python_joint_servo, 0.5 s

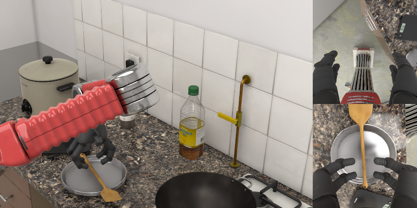R joints -23 112 9 113 101 -64 -82, 409 -458 63, 1 0 -100, -34 94 0, 38, tips 18 -28 131, 18 27 131, -18 27 131, -18 -27 131. L joints 118 7 -93 68 -69 98 -28, 544 -19 292, 0 0 -100, 0 -100 0, 126, tips 18 74 147, 18 -74 147, -18 -74 147, -18 74 147. Torso joints 396. Camera -830 -512 882, 89 -10 -45, -11 -99 0
right.servo_j([-0.407, 1.947, 0.157, 1.976, 1.757, -1.114, -1.430])
right.gripper.move(0.038)
right.move_thumb(0.018, -0.028, 0.131)
right.move_index(0.018, 0.027, 0.131)
right.move_middle(-0.018, 0.027, 0.131)
right.move_ring(-0.018, -0.027, 0.131)
left.servo_j([2.054, 0.114, -1.618, 1.183, -1.198, 1.719, -0.483])
left.gripper.move(0.126)
left.move_thumb(0.018, 0.074, 0.147)
left.move_index(0.018, -0.074, 0.147)
left.move_middle(-0.018, -0.074, 0.147)
left.move_ring(-0.018, 0.074, 0.147)
torso.move(0.396)

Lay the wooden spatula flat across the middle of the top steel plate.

right.servo_j([-0.057, 1.902, 0.060, 2.095, 1.820, -1.333, -1.387])
right.gripper.move(0.045)
right.move_thumb(0.018, -0.030, 0.131)
right.move_index(0.018, 0.030, 0.131)
right.move_middle(-0.018, 0.030, 0.130)
right.move_ring(-0.018, -0.030, 0.130)
